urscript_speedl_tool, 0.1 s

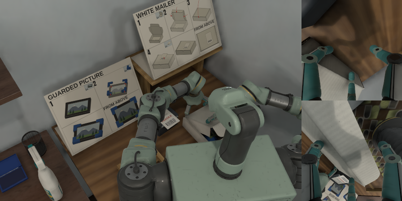R 323 1057 822, -13 97 20, -44 12 -89, 142, tips 0 -82 146, 68 40 148, -72 41 146. L 199 1142 991, 9 95 30, -52 -22 83, 100, tips 0 58 147, 49 -32 147, -50 -29 147. Base. Camera 2056, 0 75 67, 100 0 0

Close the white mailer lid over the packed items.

speedl(in_tool([-0.008, 0.001, 0.006, -0.04, -0.02, 0.00]), a=5) # right
rq_move(0) # right
set_thumb([0.000, 0.000, 0.000]) # right
set_index([0.000, 0.000, 0.000]) # right
set_middle([0.000, 0.000, 0.000]) # right
speedl(in_tool([0.005, 0.014, 0.013, 0.00, 0.00, 0.00]), a=5) # left
rq_move(74) # left
set_thumb([0.000, 0.000, 0.000]) # left
set_index([0.000, 0.000, 0.000]) # left
set_middle([0.000, 0.000, 0.000]) # left
set_base([0.000, 0.000, 0.00])
